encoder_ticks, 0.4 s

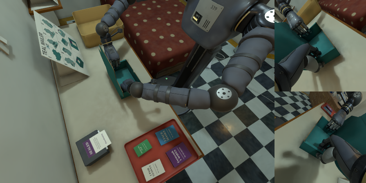R joints 58 48 -71 84 103 -63 -65, 524 -202 866, 0 0 -100, 4 100 0, 11, tips 16 35 123, 21 61 124, 4 61 124, -12 61 121, -28 61 109. L joints 73 23 -98 73 113 -47 -60, 536 13 843, 0 -1 -100, 8 100 -1, 15, tips 16 -35 123, 22 -65 125, 4 -65 124, -12 -64 121, -28 -63 110. Torso joints 731. Camera 714 338 1513, -27 -39 -88, -85 52 3
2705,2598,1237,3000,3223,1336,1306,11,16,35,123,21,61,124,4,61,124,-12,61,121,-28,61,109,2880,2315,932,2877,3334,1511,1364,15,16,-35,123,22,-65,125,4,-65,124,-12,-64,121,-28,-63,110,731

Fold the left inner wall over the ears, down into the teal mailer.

2718,2703,1233,3221,3124,1531,1661,39,15,21,124,21,72,125,4,73,125,-13,73,121,-28,75,109,2871,2308,930,2861,3334,1511,1355,0,20,-68,107,20,-45,118,5,-56,121,-12,-61,120,-28,-63,110,730
